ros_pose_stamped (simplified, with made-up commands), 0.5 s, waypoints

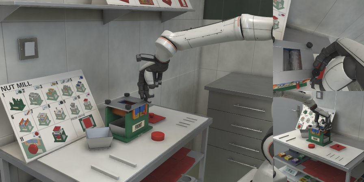R 630 46 171, 5 -1 -100, 90 -42 5, 31, tips 21 40 176, 34 93 178, 9 92 178, -14 56 91, -30 55 84. Base. Camera -190 907 530, 69 -67 -27, -69 -72 2
pose: {position: {x: 0.6299, y: 0.0459, z: 0.1712}, orientation: {x: 0.844, y: 0.536, z: 0.018, w: 0.018}}
gripper: {position: 0.0315}
thumb: {thumb_x: 0.0213, thumb_y: 0.0398, thumb_z: 0.1760}
index: {index_x: 0.0339, index_y: 0.0927, index_z: 0.1780}
middle: {middle_x: 0.0089, middle_y: 0.0924, middle_z: 0.1779}
ring: {ring_x: -0.0141, ring_y: 0.0558, ring_z: 0.0911}
little: {little_x: -0.0305, little_y: 0.0554, little_z: 0.0836}
base: {forward: 0.0000, left: 0.0000, turn_left: 0.000}

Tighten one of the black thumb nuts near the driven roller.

pose: {position: {x: 0.6303, y: 0.0443, z: 0.1732}, orientation: {x: 0.721, y: 0.692, z: 0.017, w: 0.013}}
gripper: {position: 0.0318}
thumb: {thumb_x: 0.0211, thumb_y: 0.0393, thumb_z: 0.1760}
index: {index_x: 0.0338, index_y: 0.0928, index_z: 0.1780}
middle: {middle_x: 0.0089, middle_y: 0.0925, middle_z: 0.1778}
ring: {ring_x: -0.0141, ring_y: 0.0568, ring_z: 0.0935}
little: {little_x: -0.0301, little_y: 0.0555, little_z: 0.0839}
base: {forward: -0.0001, left: 0.0000, turn_left: 0.000}
